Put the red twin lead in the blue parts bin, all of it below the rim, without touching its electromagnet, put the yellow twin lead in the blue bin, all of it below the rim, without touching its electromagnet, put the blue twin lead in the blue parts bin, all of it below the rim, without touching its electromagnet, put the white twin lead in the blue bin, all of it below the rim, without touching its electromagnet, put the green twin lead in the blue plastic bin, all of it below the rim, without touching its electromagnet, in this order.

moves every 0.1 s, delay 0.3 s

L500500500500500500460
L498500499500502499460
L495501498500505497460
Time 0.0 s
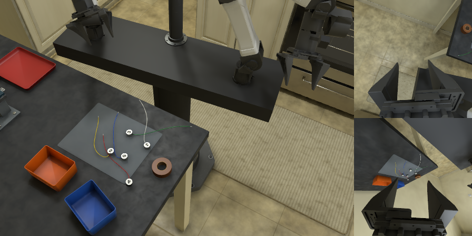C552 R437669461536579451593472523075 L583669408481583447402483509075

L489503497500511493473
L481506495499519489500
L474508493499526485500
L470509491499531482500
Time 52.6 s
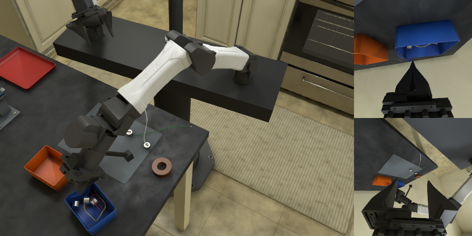C552 R437669461536579450593472523075 L436702340447569451568500427000

L507516496
L502508498
hold
hold
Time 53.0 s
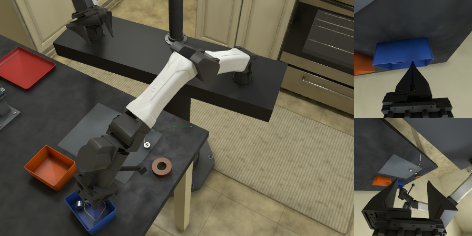C552 R437669461536579451593472523075 L444709334451574454569500427000

hold
L500504500501501500513
hold
hold
hold
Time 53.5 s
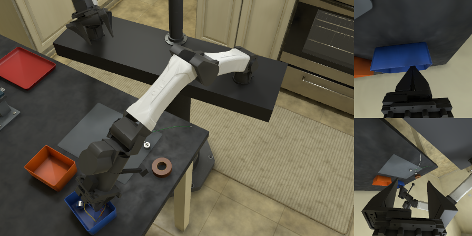C552 R437669461536579451593472523075 L445710333452574454569500428000

L502501500
L504498502
L506492505500500499500
L508482507501500498500
L510469506
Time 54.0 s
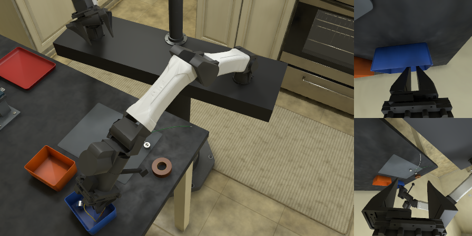C552 R437669461536579451593472523075 L445711333451574454568500427013

L508455507501500499500
L507453505
L506460504
L505473504
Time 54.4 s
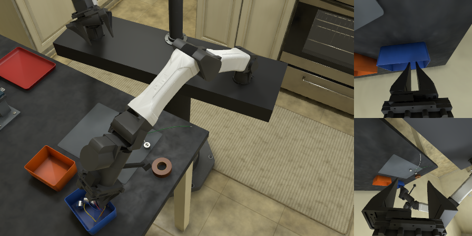C552 R437669461536579451593472523075 L448705336453577456569500427013

L503485502
L502492499
hold
hold
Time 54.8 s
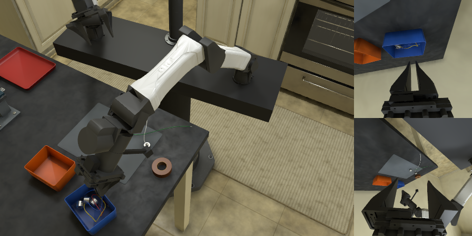C552 R437669461536579451593472523075 L450693338453577456569500427013

L502494503499499500507
L504496508500497500500
L509501518502492499500
L511506531504489498500
L513510546506485497500
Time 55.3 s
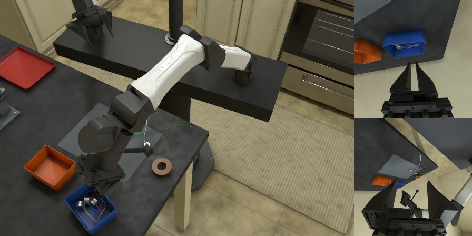C552 R437669461536579451593472523075 L450693339454577456569500427013

L516511553507483497500
L519511555507481497500
L520509553507480497500
L519506552506480498500
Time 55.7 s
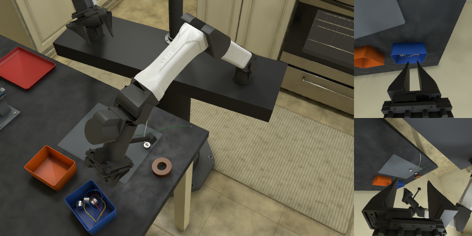C552 R437669461536579451593472523075 L453694348461579453578502437020

L518505552506480498500
L518507554506481497500
L518509555506481497500
L519510555506481497500
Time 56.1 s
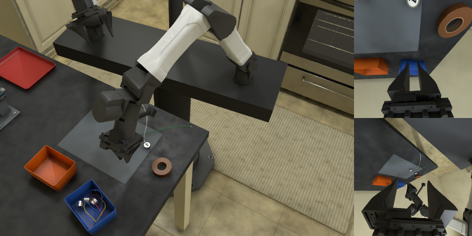C552 R437669461536579451593472523075 L460700368475585453591503458020

L520510554506480497500
L517508548505482498500
L514507541504485498500
L512505530504489498500
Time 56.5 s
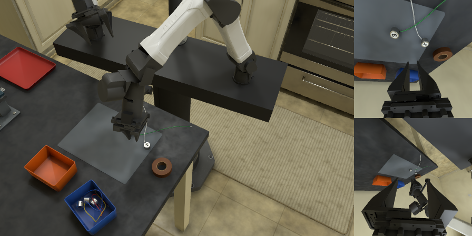C552 R437669461536579451593472523075 L467703389490589456598502482020

L509503519503493498500
L505500510
hold
hold
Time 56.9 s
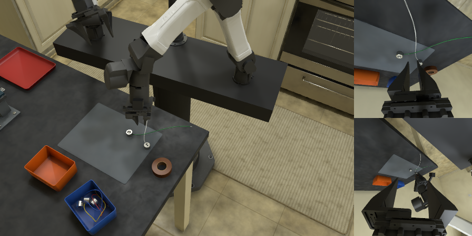C552 R437669461536579451593472523075 L472707404500592461600500502020

hold
L502505502
L502511502500500499500
L503519502500500498500
L503524502499499498500
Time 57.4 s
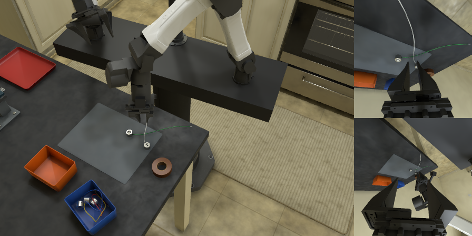C552 R437669461536579451593472523075 L473707406502593462600499504020

L503524503500499498500
L503519504500500498500
L501514502
L500511502
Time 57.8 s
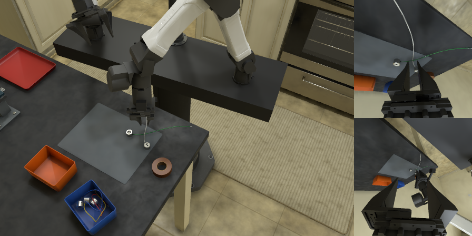C552 R437669461536579451593472523075 L474712407503592462600498505020

L500509502
L500511502
hold
hold
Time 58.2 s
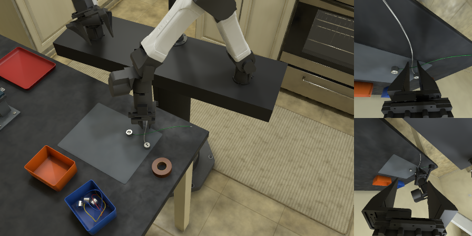C552 R437669461536579451593472523075 L474717408505592462600497505020

L500511502501500500480
hold
hold
hold
L499509502
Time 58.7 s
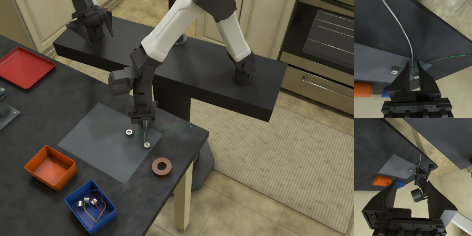C552 R437669461536579451593472523075 L474717407505592462600497505012

L500505501
L501497499
L504487499501500501500
L505480497500500503500
L504478496
L502483496
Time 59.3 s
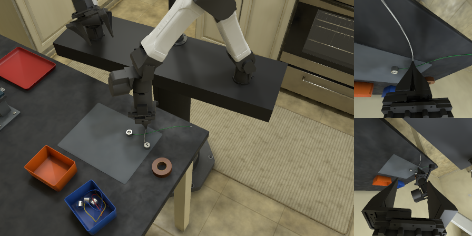C552 R437669461536579451593472523075 L475716407505592462600496504000

L502492499500500501500
hold
L501498500
hold
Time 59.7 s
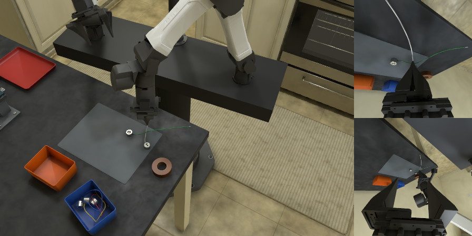C552 R437669461536579451593472523075 L476710406502592461600499505000

L500495501
L497489502500501501500
L495479502498502501500
L492467502496505501500
L492457503493508501500
L494453502492509501500
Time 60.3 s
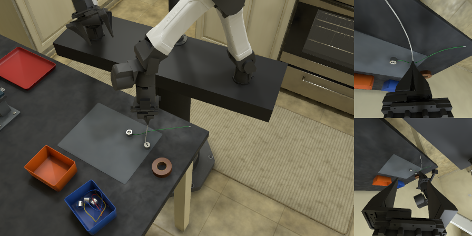C552 R437669461536579451593472523075 L476709406502592461600499504000

L497451501491510501500
L499448500491510501500
L499451500491509501500
L500461500493506501500
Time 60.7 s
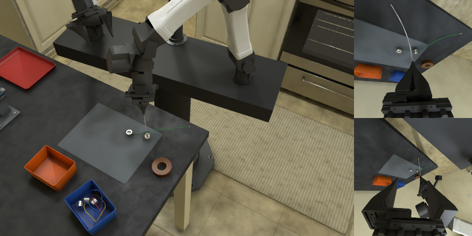C552 R437669461536579451593472523075 L474696407498589455600500496000

L500475500496504500500
L501487500498502500500
hold
hold
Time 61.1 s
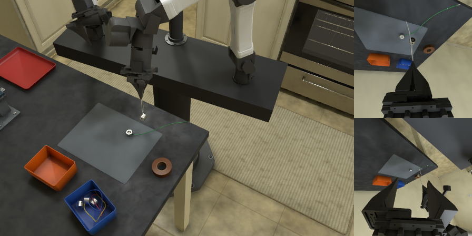C552 R437669461536579451593472523075 L473679407492584447599500485000

L499495500
hold
hold
hold
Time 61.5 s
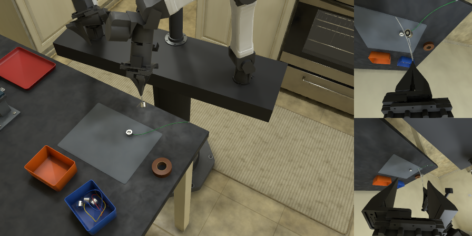C552 R437669461536579451593472523075 L474677407492584446599499484000

hold
hold
hold
hold
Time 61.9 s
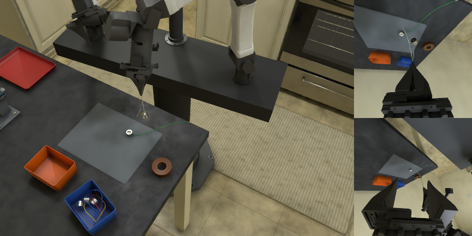C552 R437669461536579451593472523075 L474677407492584446599499484000

hold
hold
hold
hold
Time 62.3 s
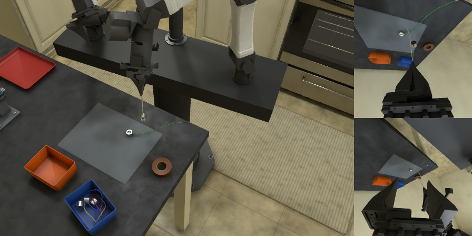C552 R437669461536579451593472523075 L474677407492584446599499484000

hold
hold
hold
hold
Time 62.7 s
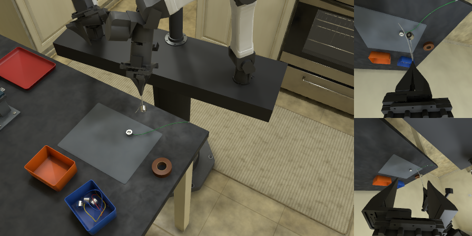C552 R437669461536579451593472523075 L474677407492584446599499484000

hold
hold
hold
hold
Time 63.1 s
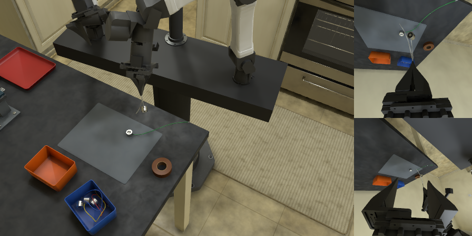C552 R437669461536579451593472523075 L474677407492584446599499484000

hold
hold
hold
hold
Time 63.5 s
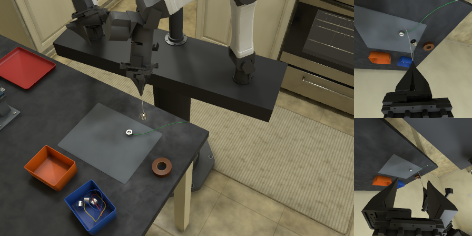C552 R437669461536579451593472523075 L474677407492584446599499484000

hold
hold
hold
hold
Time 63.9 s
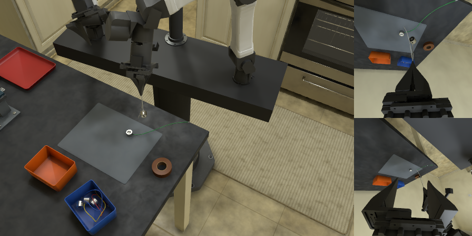C552 R437669461536579451593472523075 L474677407492584446599499484000

hold
hold
hold
hold
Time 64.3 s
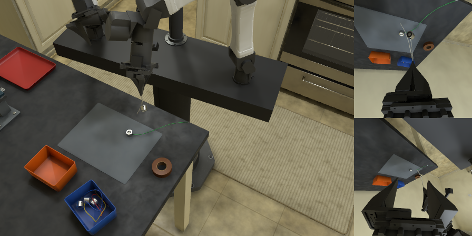C552 R437669461536579451593472523075 L474677407492584446599499484000

hold
hold
hold
hold
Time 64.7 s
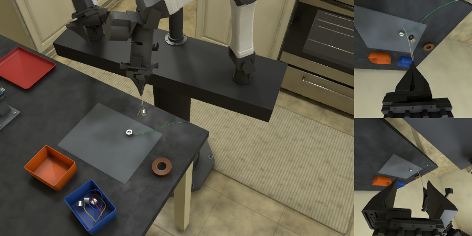C552 R437669461536579451593472523075 L474677407492584446599499484000

hold
hold
hold
hold
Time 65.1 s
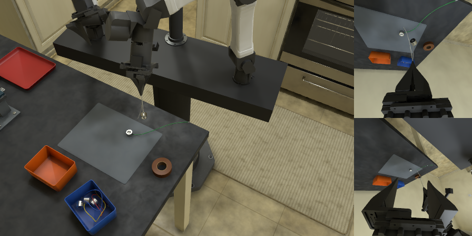C552 R437669461536579451593472523075 L474677407492584446599499484000

hold
hold
hold
hold
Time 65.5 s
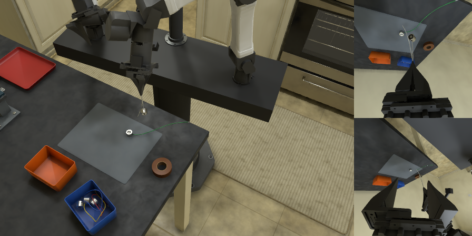C552 R437669461536579451593472523075 L474677407492584446599499484000

hold
hold
hold
hold
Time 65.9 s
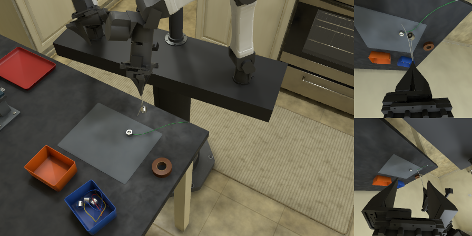C552 R437669461536579451593472523075 L474677407492584446599499484000

hold
hold
hold
hold
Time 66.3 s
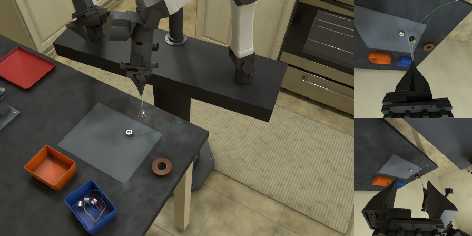C552 R437669461536579451593472523075 L474677407492584446599499484000

hold
hold
hold
hold
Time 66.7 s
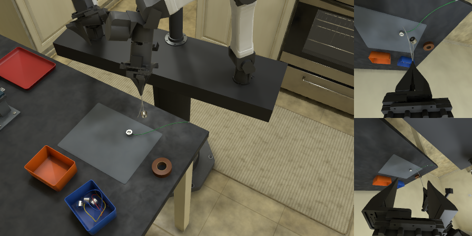C552 R437669461536579451593472523075 L474677407492584446599499484000

hold
hold
hold
hold
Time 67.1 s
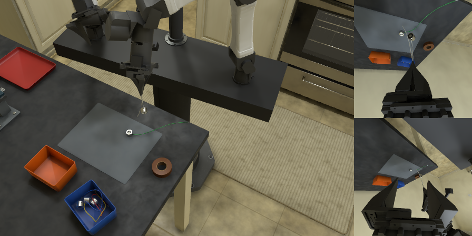C552 R437669461536579451593472523075 L474677407492584446599499484000

hold
hold
hold
hold
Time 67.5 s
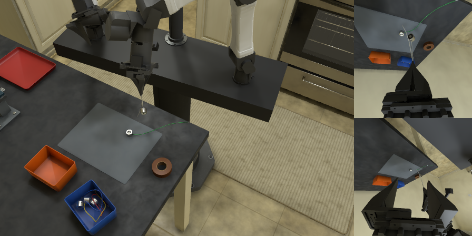C552 R437669461536579451593472523075 L474677407492584446599499484000

hold
hold
hold
hold
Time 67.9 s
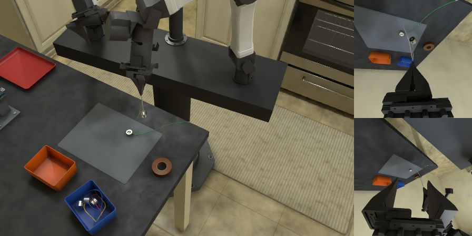C552 R437669461536579451593472523075 L474677407492584446599499484000

hold
hold
hold
hold
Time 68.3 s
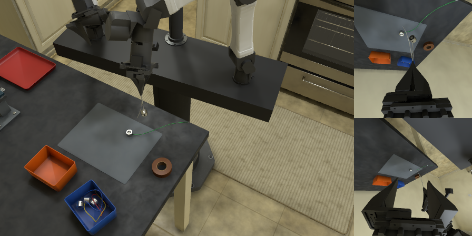C552 R437669461536579451593472523075 L474677407492584446599499484000

hold
hold
hold
hold
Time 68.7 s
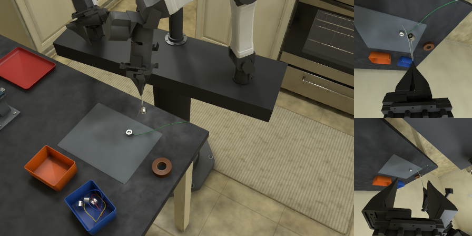C552 R437669461536579451593472523075 L474677407492584446599499484000

hold
hold
hold
hold
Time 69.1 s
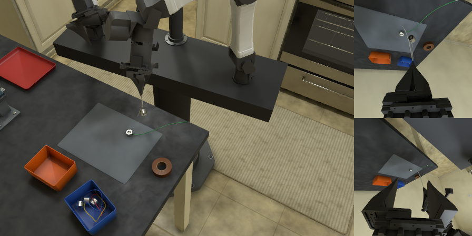C552 R437669461536579451593472523075 L474677407492584446599499484000

hold
hold
hold
hold
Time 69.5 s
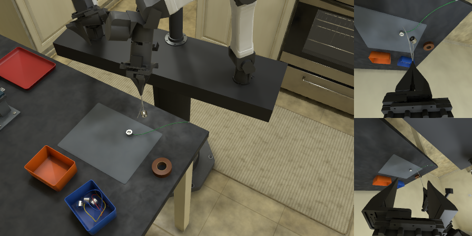C552 R437669461536579451593472523075 L474677407492584446599499484000

hold
hold
hold
hold
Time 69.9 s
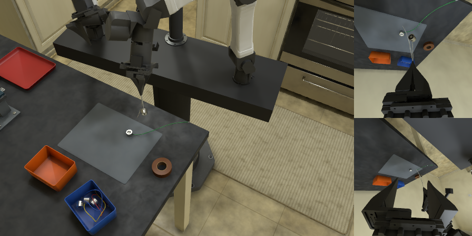C552 R437669461536579451593472523075 L474677407492584446599499484000

hold
hold
hold
hold
